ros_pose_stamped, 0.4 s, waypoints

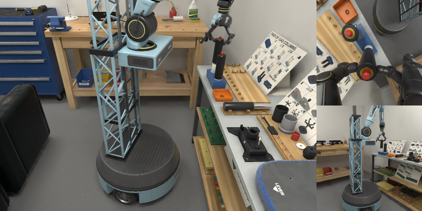R 446 311 1006, 0 0 -100, -96 29 0, 43, tips 0 -39 162, 30 103 174, 0 27 157, -30 95 176. Base. Camera 493 -1124 1450, -24 80 -55, 96 29 1
pose: {position: {x: 0.4456, y: 0.3112, z: 1.0059}, orientation: {x: 0.597, y: -0.802, z: 0.000, w: 0.001}}
gripper: {position: 0.0426}
thumb: {thumb_x: 0.0000, thumb_y: -0.0391, thumb_z: 0.1616}
index: {index_x: 0.0303, index_y: 0.1027, index_z: 0.1736}
middle: {middle_x: 0.0000, middle_y: 0.0268, middle_z: 0.1571}
ring: {ring_x: -0.0303, ring_y: 0.0947, ring_z: 0.1760}
base: {forward: 0.0000, left: 0.0000, turn_left: 0.000}

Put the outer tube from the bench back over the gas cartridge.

pose: {position: {x: 0.4443, y: 0.3111, z: 1.0008}, orientation: {x: 0.597, y: -0.802, z: 0.000, w: -0.002}}
gripper: {position: 0.0281}
thumb: {thumb_x: 0.0000, thumb_y: -0.0255, thumb_z: 0.1562}
index: {index_x: 0.0303, index_y: 0.1085, index_z: 0.1692}
middle: {middle_x: 0.0000, middle_y: 0.0076, middle_z: 0.1481}
